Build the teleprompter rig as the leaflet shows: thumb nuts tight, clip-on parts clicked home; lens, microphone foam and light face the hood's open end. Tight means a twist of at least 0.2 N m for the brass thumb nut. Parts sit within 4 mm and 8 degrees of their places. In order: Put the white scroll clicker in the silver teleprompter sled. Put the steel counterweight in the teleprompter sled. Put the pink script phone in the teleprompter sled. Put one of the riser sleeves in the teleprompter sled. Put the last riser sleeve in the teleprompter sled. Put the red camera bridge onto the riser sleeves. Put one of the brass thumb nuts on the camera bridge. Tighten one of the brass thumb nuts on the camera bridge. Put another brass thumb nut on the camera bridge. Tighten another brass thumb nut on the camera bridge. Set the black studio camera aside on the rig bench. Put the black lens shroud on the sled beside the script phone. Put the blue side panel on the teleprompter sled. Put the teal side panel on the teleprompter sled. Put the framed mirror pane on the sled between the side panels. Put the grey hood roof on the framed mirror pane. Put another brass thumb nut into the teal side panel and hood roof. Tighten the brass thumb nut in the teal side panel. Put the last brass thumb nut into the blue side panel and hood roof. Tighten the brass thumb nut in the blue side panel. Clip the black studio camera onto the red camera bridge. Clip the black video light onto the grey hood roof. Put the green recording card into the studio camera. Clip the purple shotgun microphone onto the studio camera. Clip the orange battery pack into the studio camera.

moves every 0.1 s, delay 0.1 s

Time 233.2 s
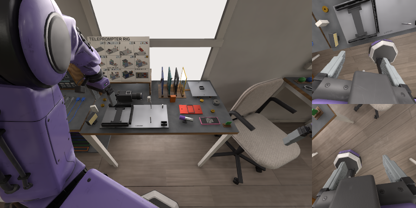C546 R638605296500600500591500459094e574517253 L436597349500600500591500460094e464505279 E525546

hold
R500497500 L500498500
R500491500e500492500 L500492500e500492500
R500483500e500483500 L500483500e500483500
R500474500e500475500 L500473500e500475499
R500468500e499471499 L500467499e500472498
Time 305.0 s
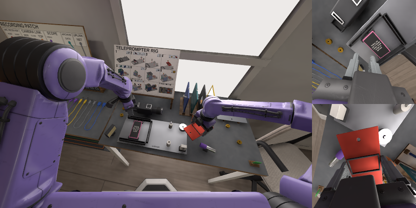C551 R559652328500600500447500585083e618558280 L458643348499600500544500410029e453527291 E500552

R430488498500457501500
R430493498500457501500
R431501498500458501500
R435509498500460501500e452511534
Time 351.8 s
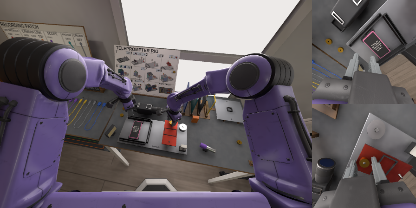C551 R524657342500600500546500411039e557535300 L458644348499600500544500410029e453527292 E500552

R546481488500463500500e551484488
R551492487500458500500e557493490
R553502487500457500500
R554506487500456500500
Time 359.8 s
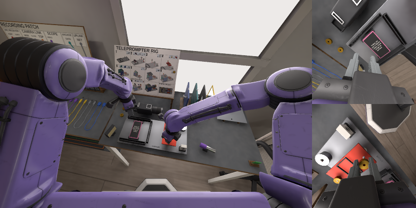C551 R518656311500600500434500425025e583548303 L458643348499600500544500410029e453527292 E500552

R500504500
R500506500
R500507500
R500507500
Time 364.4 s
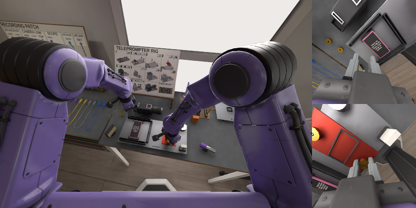C551 R518661311500600500559500419024e537527290 L458643349499600500544500410029e453527292 E500552

hold
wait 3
R500500501500500500513
hold
hold
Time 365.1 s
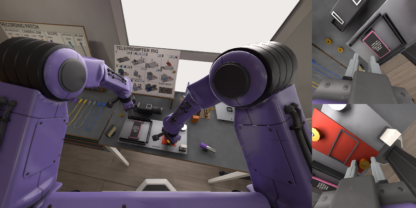C551 R518661311500600500558500419037e537527290 L458643348499600500544500410029e453527292 E500552

hold
R500500499500492500500
R500500499500472500500
R500500500500452500500
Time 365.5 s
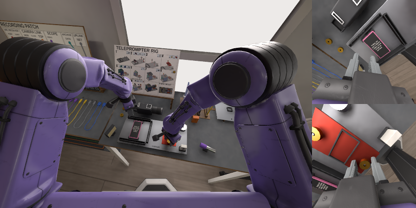C551 R518661311500600500562500421037e537527290 L458643348499600500544500410029e453527292 E500552

R500500500500439500500
R500500500500434500500
R500500500500433500500e525505512
R500500500500433500500
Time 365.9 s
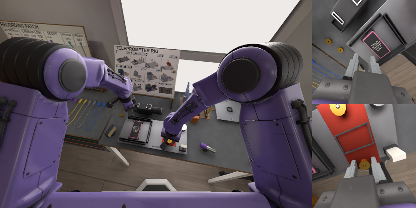C551 R518661311500600500597500475037e541528292 L458643348499600500544500410029e453527292 E500552

R500500500500433500500
R500500500500432500500e532510513
R500500500501432500500
R500500500501432500500e535515512
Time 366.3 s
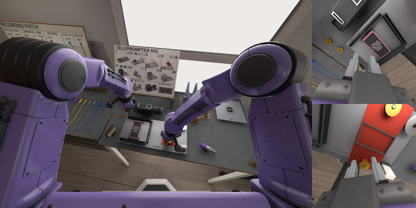C551 R518661311500600500587500549037e550530296 L458643348499600500544500410029e453527292 E500552

R500499500501433500500
R500499500500433500500
R500500500500433500500
R500500501500433500500e529519508
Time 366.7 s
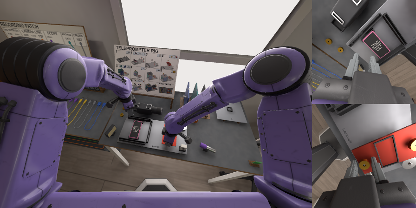C551 R518661311500600500530500596037e561535300 L458643348499600500544500410029e453527292 E500552

R500500500500432500500
R500500500500432500500
R500500500501432500500e522518505
R500500500501433500500
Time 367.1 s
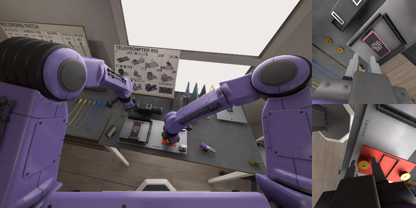C551 R518661311500600499455500590037e570541302 L458643348499600500544500410029e453527291 E500552

R500500500501433500500e520518503
R500500500500440500500
R500500500500459500500
hold
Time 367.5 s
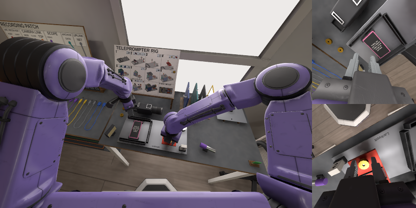C551 R518661311500600500408500538037e576546304 L458643348499600500544500410029e453527292 E500552

hold
R500500500500499500463
hold
R500500500
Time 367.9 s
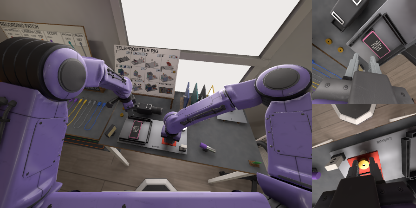C551 R518661311500600500404500527025e578548304 L458643348499600500544500410029e453527292 E500552

hold
R499500500500508500500
R499500500500528500500
R499500500500549500500e489489499
R499500500500564500500
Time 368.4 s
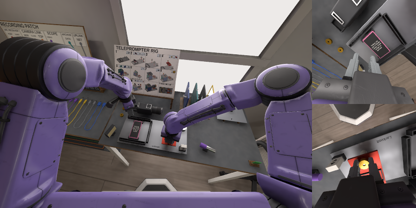C551 R518661311500600500407500536025e577547304 L458643348499600500544500410029e453527292 E500552

R499500500500569500500
R499500500500571500500e480483496
R499500500500571500500
R499500501500571500500
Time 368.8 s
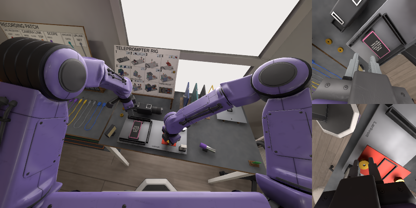C551 R518661311500600500454500589024e571542303 L458643349499600500544500410029e453527292 E500552

R499500501500571500500e472481493
R499500501500571500500
R499500501500571500500e469483491
R499500501500571500500
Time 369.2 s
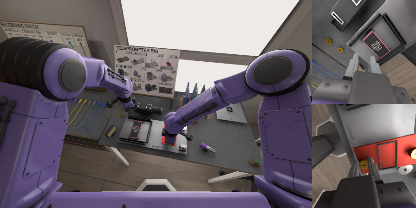C551 R518661311500600500531500595024e562536301 L458643349499600500544500410029e453527292 E500552

R499500501500571500500
R499500501500571500500e467487487
R499500501500571500500
R499500501500571500500
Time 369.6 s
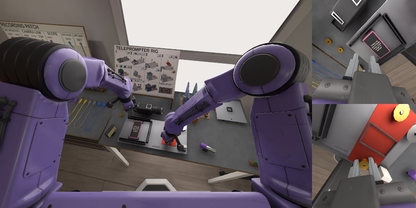C551 R518661311500600500590500544024e552531297 L458643348499600500544500410029e453527292 E500552

R499500501500571500500
R499500501500571500500
R499500501500571500500e476496489
R499500501500572500500
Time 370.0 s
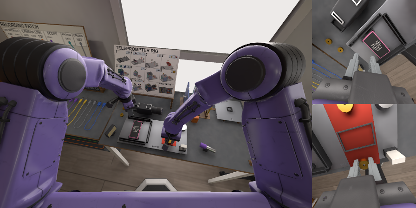C551 R518661311500600500594500467024e542528293 L458643348499600500544500410029e453527292 E500552

R499500501500571499500e486498494
R499500501500571499500e491499496
R499500501500571500500e498500499
R499500501500571500500e499500499
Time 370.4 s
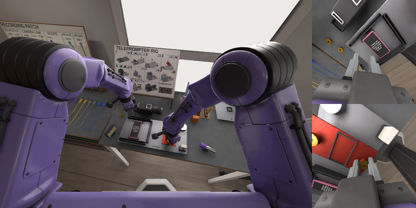C551 R518661311500600500542500409024e537527290 L458643349499600500544500410029e453527292 E500552

R499500501500563500500e500500500
R499500501500543500500
hold
hold
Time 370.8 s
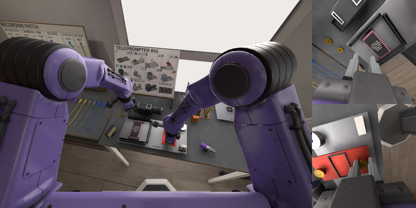C551 R518661311500600500473500404024e537527290 L458643349499600500544500410029e453527292 E500552

hold
hold
R500500500500500500500
hold
hold
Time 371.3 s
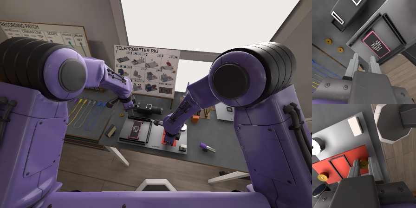C551 R518661311500600500466500406024e536527290 L458643348499600500544500410029e453527292 E500552

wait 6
R500500500500500500513
hold
hold
hold
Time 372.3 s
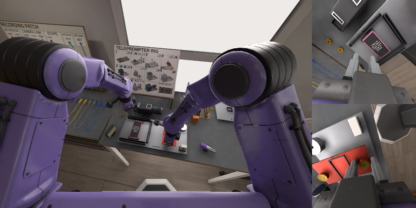C551 R518661311500600500466500406037e537527290 L458643348499600500544500410029e453527292 E500552

R500500500500489500500
R500500500500467500500
R499500500500446500500
R499500500500432500500e521503511
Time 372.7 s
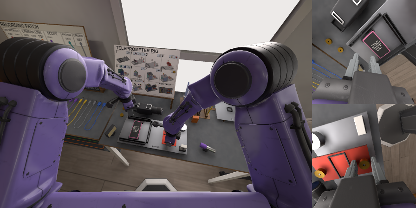C551 R518661311500600500485500401037e537527290 L458643348499600500544500410029e453527292 E500552

R500500501500427500500
R500500501500426500500
R500500501500426500500e531508513
R500500500500426500500
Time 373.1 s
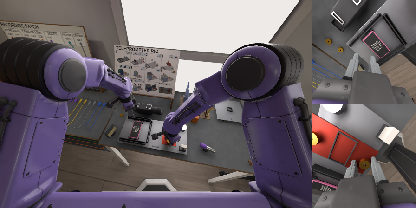C551 R518662311501600500561500421037e544529294 L458643348499600500544500410029e453527292 E500552

R500500500500426501500e537513514
R500500500500426501500e537515514
R500500500500426500500e538517513
R500500500501426500500
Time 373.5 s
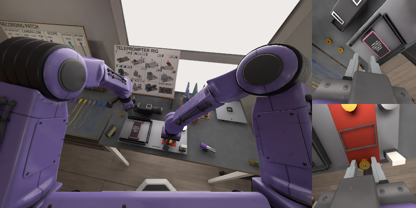C551 R518661311500600500600500492037e555532298 L458643348499600500544500410029e453527292 E500552

R500500500501426500500e534519509
R500500500500426500500
R500500500500426500500e530521507
R500500500500426500500
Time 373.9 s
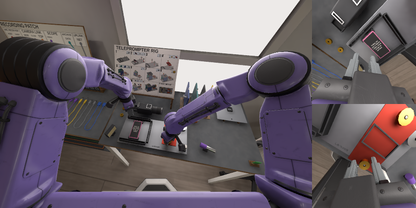C551 R518661311500600500573500568037e566538302 L458643348499600500544500410029e453527292 E500552

R500500500500426500500e525520505
R500500500500426500500
R500500500501426500500e521519503
R500500500501426500500
